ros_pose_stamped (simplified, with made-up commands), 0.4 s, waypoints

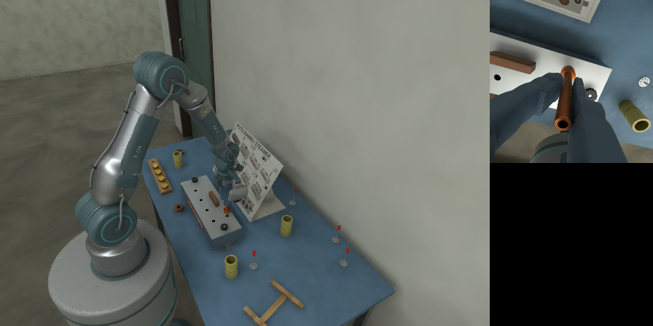R 448 125 165, 0 0 -100, 0 -100 0, 13. Base. Camera 87 -681 1009, 38 70 -60, 88 -47 1
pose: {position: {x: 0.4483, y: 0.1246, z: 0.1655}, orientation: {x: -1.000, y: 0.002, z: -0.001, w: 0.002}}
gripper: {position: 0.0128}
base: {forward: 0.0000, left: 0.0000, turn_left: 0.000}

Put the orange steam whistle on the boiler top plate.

pose: {position: {x: 0.4483, y: 0.1246, z: 0.1575}, orientation: {x: -1.000, y: 0.002, z: 0.000, w: 0.002}}
gripper: {position: 0.0004}
base: {forward: 0.0001, left: -0.0008, turn_left: 0.000}
